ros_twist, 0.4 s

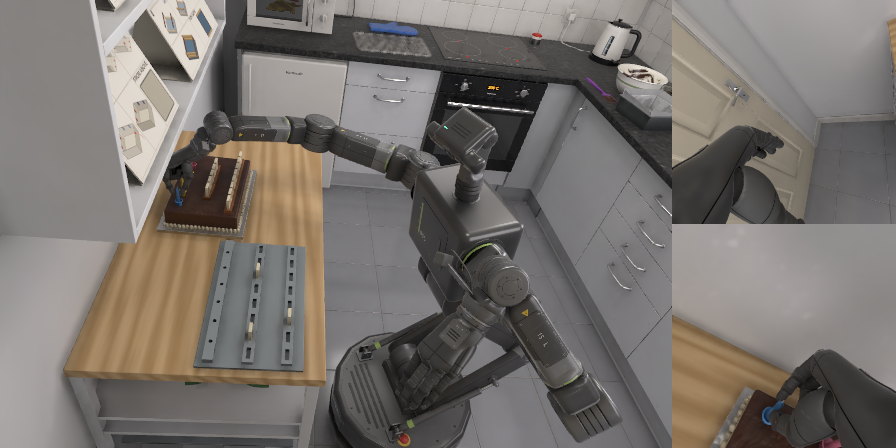R 736 -352 120, 10 20 -97, 96 -29 4, 4, tips 16 33 124, 17 59 125, 6 45 64, -10 43 56, -22 41 51. L 343 432 258, 0 -1 -100, -91 -42 0, 96, tips 15 12 123, 21 -106 124, 4 -106 125, -13 -107 122, -28 -104 102. Base. Camera 726 831 999, -30 -71 -64, -95 28 12

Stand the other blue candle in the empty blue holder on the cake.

right_twist: {linear: {x: -0.020, y: -0.007, z: 0.080}, angular: {x: 0.00, y: 0.00, z: 0.00}}
right_gripper: {position: 0.008}
right_thumb: {thumb_x: 0.000, thumb_y: 0.000, thumb_z: 0.000}
right_index: {index_x: 0.000, index_y: 0.003, index_z: 0.000}
right_middle: {middle_x: 0.000, middle_y: -0.006, middle_z: 0.013}
right_ring: {ring_x: 0.000, ring_y: -0.002, ring_z: 0.010}
right_little: {little_x: 0.002, little_y: -0.003, little_z: 0.010}
left_twist: {linear: {x: 0.000, y: 0.000, z: 0.000}, angular: {x: 0.00, y: 0.00, z: 0.00}}
left_gripper: {position: 0.096}
left_thumb: {thumb_x: 0.000, thumb_y: 0.000, thumb_z: 0.000}
left_index: {index_x: 0.000, index_y: 0.000, index_z: 0.000}
left_middle: {middle_x: 0.000, middle_y: 0.000, middle_z: 0.000}
left_ring: {ring_x: 0.000, ring_y: 0.000, ring_z: 0.000}
left_little: {little_x: 0.000, little_y: 0.000, little_z: 0.000}
cmd_vel: {linear: {x: 0.000, y: 0.000}, angular: {z: 0.000}}
